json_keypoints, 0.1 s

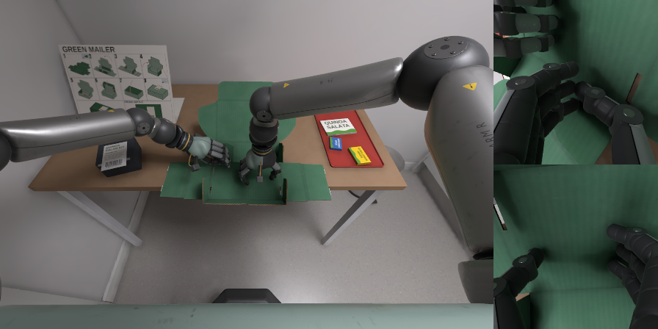R 530 -43 820, 3 1 -100, 2 100 1, 80, tips 0 -45 145, 23 41 145, 0 52 147, -23 45 146. L 589 77 832, 5 -74 -67, 2 67 -74, 0, tips 0 7 145, 23 -6 146, 0 -7 148, -23 -2 145. Base. Head 0 52. Camera 127 1 1406, 61 0 -79, 0 -100 0
{"right": {"points": [526.2, -44.0, 939.8, 529.1, -93.1, 819.6, 530.9, 6.5, 820.2], "thumb": [0.0, -44.9, 144.8], "index": [23.0, 40.6, 145.4], "middle": [0.0, 52.4, 146.5], "ring": [-23.0, 44.8, 146.4]}, "left": {"points": [582.8, 165.7, 912.8, 589.5, 84.0, 824.6, 589.1, 70.5, 839.4], "thumb": [0.0, 7.3, 144.7], "index": [23.0, -6.0, 146.0], "middle": [0.0, -7.0, 147.7], "ring": [-23.0, -1.7, 145.2]}, "base": [0.0, 0.0, 0.000], "head": [-0.003, 0.909]}

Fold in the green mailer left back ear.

{"right": {"points": [524.5, -44.9, 927.3, 528.2, -95.3, 807.7, 530.2, 3.9, 807.1], "thumb": [0.0, -45.9, 145.3], "index": [23.0, 44.3, 146.7], "middle": [0.0, 50.7, 146.3], "ring": [-23.0, 45.2, 146.4]}, "left": {"points": [585.1, 165.3, 910.8, 592.4, 83.5, 822.7, 591.9, 70.0, 837.4], "thumb": [0.0, 5.0, 143.4], "index": [23.0, -7.0, 146.3], "middle": [0.0, -3.7, 146.5], "ring": [-23.0, -1.9, 145.8]}}
